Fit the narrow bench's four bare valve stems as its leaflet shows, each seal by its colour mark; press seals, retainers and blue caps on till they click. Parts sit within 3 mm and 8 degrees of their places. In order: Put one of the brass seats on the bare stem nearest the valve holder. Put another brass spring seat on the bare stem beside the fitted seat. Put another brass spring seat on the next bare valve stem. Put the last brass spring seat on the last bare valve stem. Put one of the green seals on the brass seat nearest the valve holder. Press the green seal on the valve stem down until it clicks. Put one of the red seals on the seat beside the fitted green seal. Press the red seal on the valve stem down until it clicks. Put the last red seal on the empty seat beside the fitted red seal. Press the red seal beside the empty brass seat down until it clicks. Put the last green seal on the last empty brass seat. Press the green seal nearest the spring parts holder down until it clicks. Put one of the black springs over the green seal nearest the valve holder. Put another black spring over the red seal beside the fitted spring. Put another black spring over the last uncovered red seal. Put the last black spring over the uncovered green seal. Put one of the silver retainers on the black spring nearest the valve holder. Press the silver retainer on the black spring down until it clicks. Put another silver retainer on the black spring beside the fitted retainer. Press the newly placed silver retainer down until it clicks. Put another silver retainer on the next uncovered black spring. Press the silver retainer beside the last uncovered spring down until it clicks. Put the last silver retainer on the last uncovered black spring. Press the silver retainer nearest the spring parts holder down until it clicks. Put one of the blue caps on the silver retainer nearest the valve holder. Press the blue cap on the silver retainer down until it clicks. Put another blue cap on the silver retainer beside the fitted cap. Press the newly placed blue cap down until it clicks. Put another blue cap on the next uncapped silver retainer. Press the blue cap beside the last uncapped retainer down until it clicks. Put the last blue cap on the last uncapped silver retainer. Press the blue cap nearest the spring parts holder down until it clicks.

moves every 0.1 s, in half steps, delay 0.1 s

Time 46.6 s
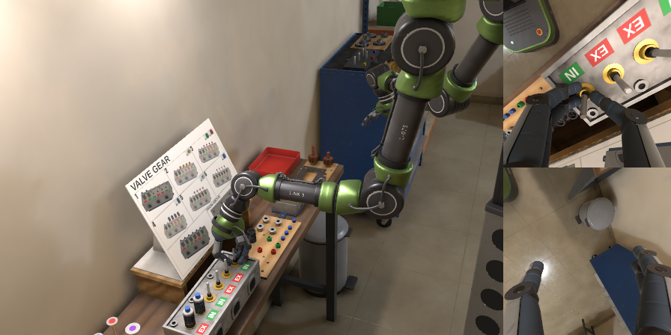C530 R613726699489596526433474569126t500425646i512574647m488574647e644661619 L472731527503600501407503462011t500512644i512484647m488485647e569670507

Lt500488495i500512496m500511496
Lt500495498i500507498m500506498
Lt500503500i500501499m500500499
Lt500506502i500499500m500498500
Lt500506502
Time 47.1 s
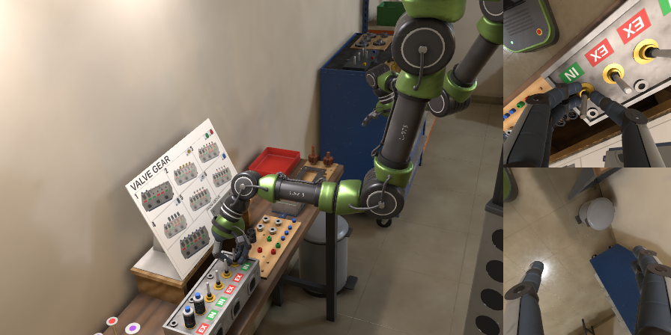C530 R613726699489596526433474569126t500425646i512574647m488574647e644661619 L472731527503600501407503462011t500513644i512484647m488485647e569670507

Lt500505501i500499500
L501494499t500505501
L501486499
L500464497
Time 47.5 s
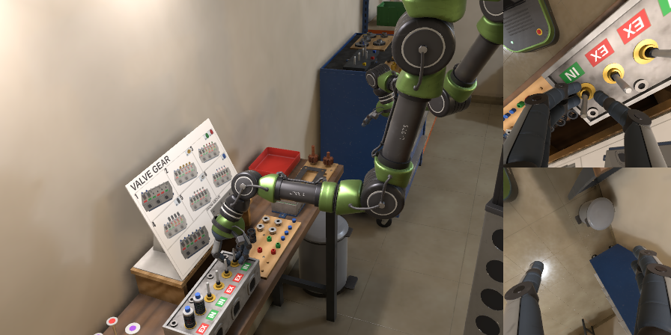C530 R613726699489596526433474569126t500425646i512574647m488574647e644661619 L472730527503600501407503462019t500519646i512483647m488483647e569670507

L501436499t500499500
L510418507500504500500
L524414525500510500500
L541442546500520500500
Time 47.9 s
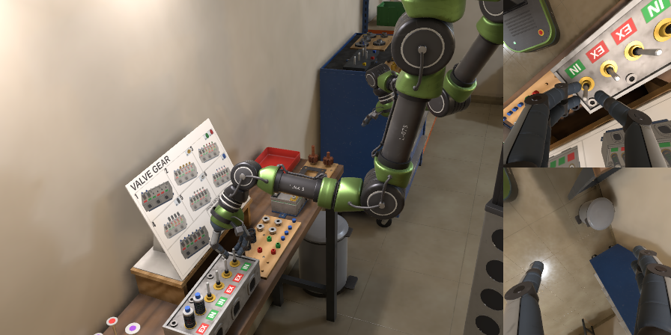C530 R613726699489596526433474569126t500425646i512574647m488574647e644661619 L472721527503600501407503463019t500519646i512483647m488483647e569670507

L557486568500530500500
L570528584500536500500
L577556593500540500500
L582566597500542500500
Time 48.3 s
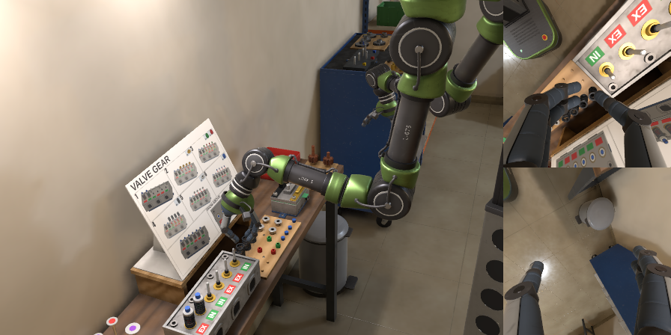C530 R613726699489596526433474569126t500425646i512574647m488574647e644661619 L480719538503600500403503478019t500519646i512483647m488483647e574671507

L583572599501544499500
L583572599503544500500
L582572597503542500500
L577570590503540500500
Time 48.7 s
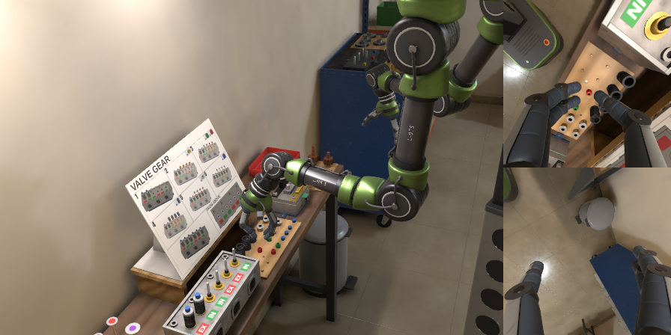C530 R613726699489596526433474569126t500425646i512574647m488574647e644661619 L493730553503600499400503501019t500519646i512483647m488483647e580671505

L568566579503534500500
L551556560503526500500
L531546537
L516534518
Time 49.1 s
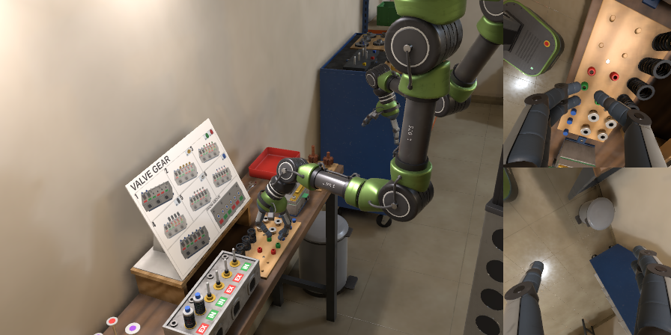C530 R613727699489596526433474569126t500425646i512574647m488574647e644661619 L503740565502600499402502518019t500519646i512483647m488483647e582672504

L506520505500504500500
hold
hold
hold
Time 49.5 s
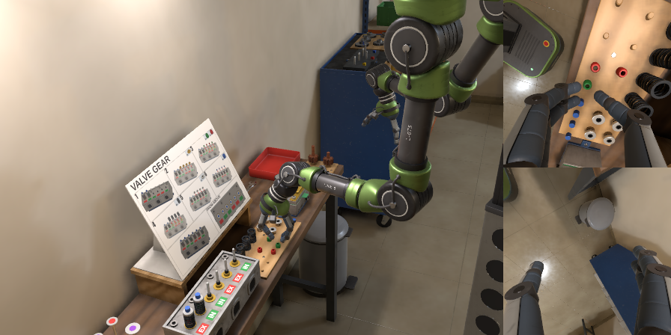C530 R613726699489596526433474569126t500425646i512574647m488574647e644661619 L504744567502600499402503521019t500519646i512483647m488483647e581671505

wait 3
L503504497
L503510497
L503522497
L501530499
L501530499
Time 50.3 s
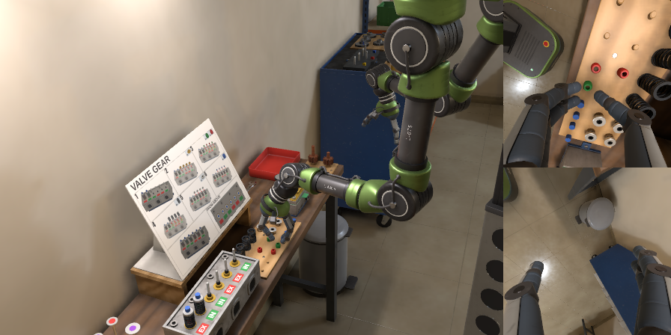C530 R613727699489596526433474569126t500425646i512574647m488574647e644661619 L504745567502600499402503521019t500519646i512483647m488483647e581671505

L501526499
hold
hold
hold
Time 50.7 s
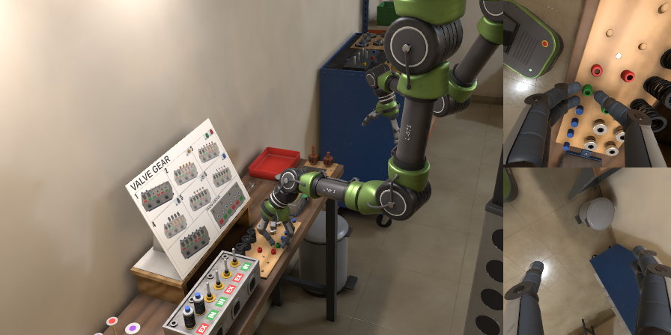C530 R613727699489596526433474569126t500425646i512574647m488574647e644661619 L504749567502600499402503521019t500519646i512483647m488483647e580671505

hold
Lt500495500i500505500m500504500
Lt500494500m500505500
Li500506500m500505500
Lt500494500i500506500m500506500
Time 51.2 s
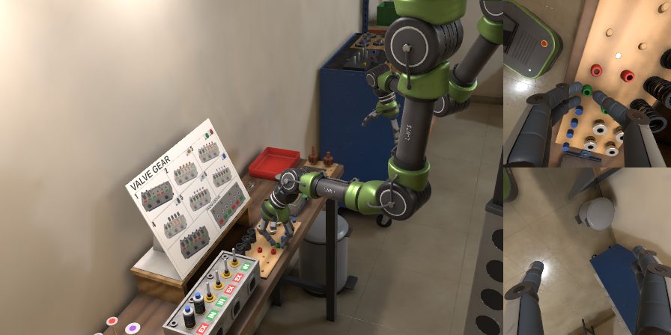C530 R613727699489596526433474569126t500425646i512574647m488574647e644661619 L504749567502600499402502521013t500516646i512486647m488485647e580671505

Lt500499500i500501500m500505500
Lm500506500
Lm500506500
Lt500495498i500505498m500502499
